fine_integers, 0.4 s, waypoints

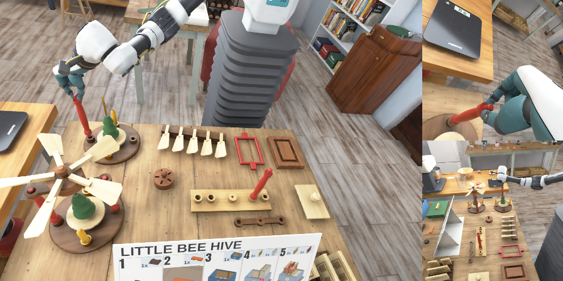R 373 -683 223, 0 0 -100, -40 -92 0, 1, tips 17 34 124, 17 56 125, 7 45 63, -10 43 56, -22 42 51. Base. Camera 976 -423 714, -64 21 -74, 13 98 17
37286,-68327,22334,30738,-6388,-12,133,1666,3415,12419,1663,5595,12524,665,4501,6256,-1001,4305,5567,-2197,4207,5097,0,0,0

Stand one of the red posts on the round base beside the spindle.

37305,-68248,21290,30740,-6357,-15,0,1772,4515,12098,1798,4625,12180,660,4513,6311,-1011,4330,5543,-2141,4164,5101,-30,71,4
